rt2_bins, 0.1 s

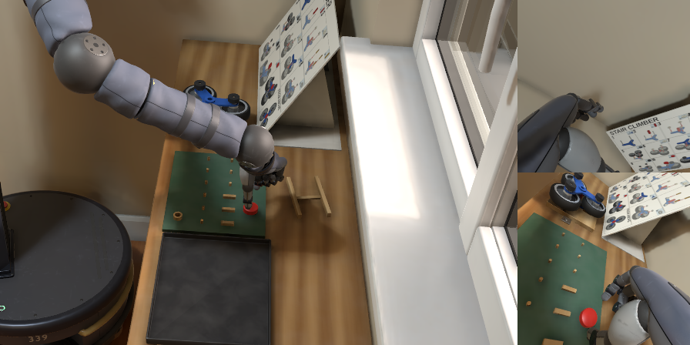R 459 -482 818, 0 0 -100, 50 87 0, 27, tips 15 18 124, 15 76 125, 7 43 74, -10 40 66, -21 39 60. L 610 -23 1313, 0 0 -100, -100 0 0, 96, tips 15 12 123, 21 -106 124, 4 -106 125, -13 -107 122, -28 -104 102. Camera 111 -1605 1815, 24 74 -63, 97 -24 8

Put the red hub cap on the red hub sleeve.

0 128 127 120 128 128 128 183 128 128 128 128 128 128 128 128 128 128 128 128 128 128 128 128 128 128 128 128 128 0 128 128 128 128 128 128 128 128 128 128 128 128 128 128 128
